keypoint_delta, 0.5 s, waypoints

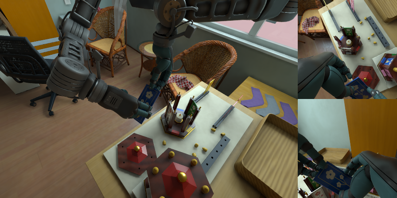R -1 340 291, 47 74 48, 75 -4 -67, 44, tips 14 19 124, 23 77 125, 7 79 125, -10 39 61. L 41 298 343, -41 74 -54, -49 -68 -55, 18, tips 15 -30 125, 23 -63 125, 6 -63 125, -10 -40 66. Base. Camera 1438, 5 73 69, 100 -7 0

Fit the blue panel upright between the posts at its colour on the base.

R500500500511499490489500509t501511498i500497500m500494499r500500500 L494509492503503503498497498t500497500i500502500m500502500r500500500 B500500500
